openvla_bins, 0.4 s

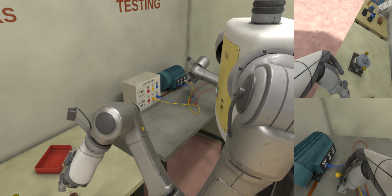R 279 -109 1424, -53 61 59, 64 -16 75, 0, tips 18 40 122, 20 62 124, 7 49 68, -11 46 60. L -229 200 570, -61 29 74, 14 -88 46, 9, tips 17 -33 122, 18 -69 123, 7 -47 80, -11 -44 71. Base. Camera 649, -4 -89 -45

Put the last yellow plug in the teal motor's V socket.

161 125 175 129 129 134 0 128 128 128 128 128 128 128 128 128 128 128 128 128 128 128 128 128 128 23 128 128 128 128 128 128 128 128 128 128 128 128 128 128 128
